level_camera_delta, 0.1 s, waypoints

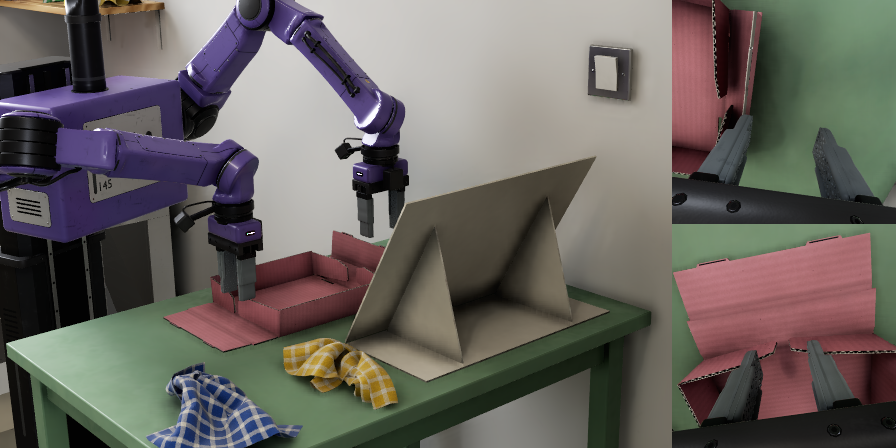R -184 626 1743, 0 100 -1, -61 1 79, 45. L 67 582 1937, 0 100 0, 79 0 61, 60. Base. Camera 685, -1 28 96, 100 3 0

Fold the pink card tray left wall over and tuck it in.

R500507501502499500504 L502502500500500500500 B500500500
